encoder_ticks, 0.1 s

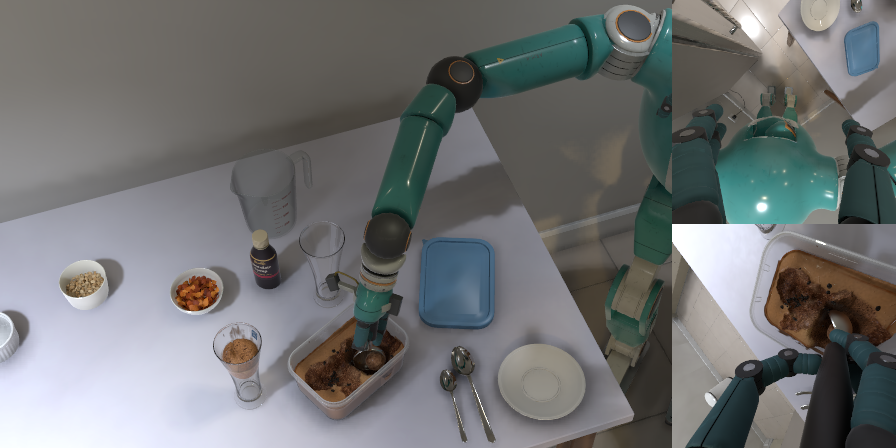R joints 106 69 -93 58 -80 54 6, 712 -427 891, 42 -3 -91, -90 -12 -42, 16, tips 0 25 116, 12 57 145, -12 58 146. L joints 156 42 -72 89 -43 105 1, 305 -31 1230, -1 0 -100, 0 -100 0, 126, tips 0 75 145, 12 -74 147, -12 -74 147. Torso joints 414. Camera 1497 54 2443, -51 -33 -79, -47 88 -6
3251,2835,989,2708,1137,2667,2118,16,0,25,116,12,57,145,-12,58,146,3821,2521,1225,3056,1558,3237,2059,126,0,75,145,12,-74,147,-12,-74,147,414

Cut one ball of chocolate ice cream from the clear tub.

3234,2821,998,2687,1141,2653,2029,0,0,33,101,12,48,146,-12,46,147,3822,2517,1224,3049,1557,3239,2056,126,0,75,145,12,-74,147,-12,-74,147,414
